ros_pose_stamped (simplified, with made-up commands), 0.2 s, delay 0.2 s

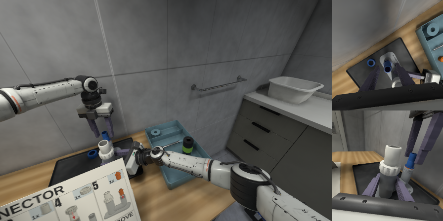R 514 270 74, 16 94 -31, 99 -17 0, 51. L 600 302 152, 0 0 -100, 5 -100 0, 58. Base. Camera 160 0 567, 85 0 -53, 0 -100 0
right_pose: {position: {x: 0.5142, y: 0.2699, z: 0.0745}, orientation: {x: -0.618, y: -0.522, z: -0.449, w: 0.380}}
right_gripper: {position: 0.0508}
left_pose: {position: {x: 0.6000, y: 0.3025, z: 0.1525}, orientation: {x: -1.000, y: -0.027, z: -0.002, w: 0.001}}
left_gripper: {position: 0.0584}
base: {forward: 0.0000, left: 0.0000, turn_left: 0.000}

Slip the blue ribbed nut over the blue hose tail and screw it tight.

right_pose: {position: {x: 0.5141, y: 0.2699, z: 0.0745}, orientation: {x: -0.618, y: -0.521, z: -0.449, w: 0.380}}
right_gripper: {position: 0.0300}
left_pose: {position: {x: 0.5973, y: 0.3269, z: 0.2000}, orientation: {x: -0.988, y: -0.152, z: -0.002, w: -0.001}}
base: {forward: -0.0001, left: 0.0000, turn_left: 0.000}
